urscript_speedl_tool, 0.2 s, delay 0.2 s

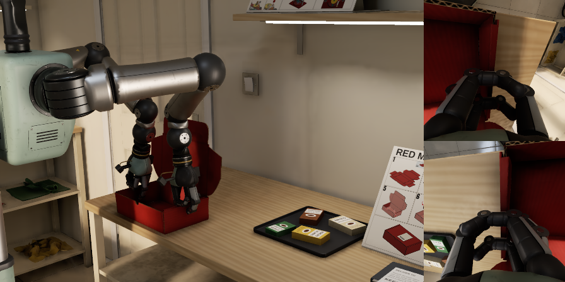R -88 630 1664, 10 99 -11, -67 15 73, 13, tips 0 2 136, 23 -25 90, 0 32 145, -23 -24 90. L -284 629 1878, -22 94 25, -63 -33 71, 11, tips 0 0 135, 23 21 87, 0 -29 149, -23 25 89. Base. Camera 685, -1 24 97, 100 3 0

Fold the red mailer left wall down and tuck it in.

speedl(in_tool([0.000, 0.003, 0.020, 0.00, 0.00, 0.00]), a=5) # right
rq_move(255) # right
set_thumb([0.000, 0.000, 0.000]) # right
set_index([0.000, 0.021, 0.034]) # right
set_middle([0.000, 0.000, 0.000]) # right
set_ring([0.000, 0.019, 0.029]) # right
speedl(in_tool([0.002, -0.007, 0.021, 0.00, 0.00, 0.00]), a=5) # left
rq_move(255) # left
set_thumb([0.000, 0.000, -0.008]) # left
set_index([0.000, 0.000, 0.000]) # left
set_middle([0.000, 0.005, 0.000]) # left
set_ring([0.000, 0.000, 0.000]) # left
set_base([0.000, 0.000, 0.00])
